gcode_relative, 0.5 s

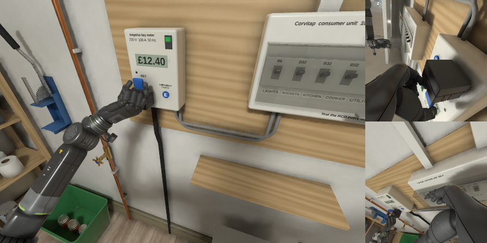R 366 -181 565, -3 93 -38, 99 -1 -10, 96, tips 15 -12 123, 21 106 124, 4 106 125, -13 107 122, -28 104 102. L 509 334 359, 77 0 64, 0 100 0, 25, tips 14 -19 124, 15 -73 126, 6 -44 68, -10 -41 60, -21 -40 54. Camera 95 31 532, 79 29 -53, 34 -94 -1

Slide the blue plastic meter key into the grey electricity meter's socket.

T1 G91 G1 X0.4 Y0.1 Z-0.1
T2 G91 G1 X-5.0 Y0.4 Z5.9 A0.0 B0.0 C0.0 S35.7
T2 M100 (thumb) 0.3 6.5 0.0
T2 M100 (index) 0.0 -7.4 0.0
T2 M100 (middle) 0.0 1.0 4.6
T2 M100 (ring) 0.1 1.0 4.6
T2 M100 (little) 0.5 1.4 3.7
